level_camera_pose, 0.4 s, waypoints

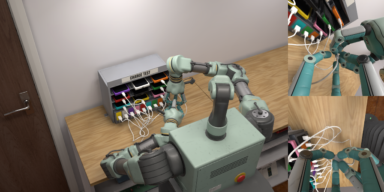R 117 1093 1190, -1 100 -1, -18 -1 -98, 11, tips 0 -14 131, 12 6 132, -12 6 132. L 115 1087 1167, 17 18 97, 5 -98 18, 26, tips 0 21 146, 19 -11 147, -17 -10 147. Base. Camera 1253, -2 66 75, 100 3 0
R529773547499600499482499402011t500500500i500500500m500500500 L529772542517518597505402518026t500500500i500500500m500500500 B500500500

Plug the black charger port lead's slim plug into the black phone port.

R529773547499600499482499402000t500504497i491496495m509496495 L529772543517518597505402518011t500493500i493504500m508505500
